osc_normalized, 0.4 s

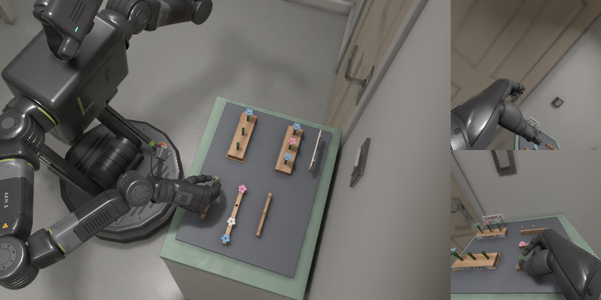R 501 -44 76, 5 71 -70, 100 -4 4, 1, tips 15 36 124, 16 60 125, 6 44 73, -10 40 64, -21 39 58. L 285 395 291, 69 -72 -9, -72 -67 -21, 96, tips 15 12 123, 21 -106 124, 4 -106 125, -13 -107 122, -28 -104 102. Base. Camera 745 -391 1240, -21 35 -92, 85 53 1

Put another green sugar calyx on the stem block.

[-0.113, 0.531, 0.072, 0.028, -0.004, -0.410, 1.00, -0.008, 0.005, -0.003, 0.000, 0.000, 0.000, 0.000, 0.000, 0.000, 0.000, 0.000, 0.000, 0.000, 0.000, 0.000, 0.002, 0.006, -0.003, 0.000, 0.000, 0.000, -1.00, 0.000, 0.000, 0.000, 0.000, 0.000, 0.000, 0.000, 0.000, 0.000, 0.000, 0.000, 0.000, 0.000, 0.000, 0.000, 0.000, 0.000, 0.000]
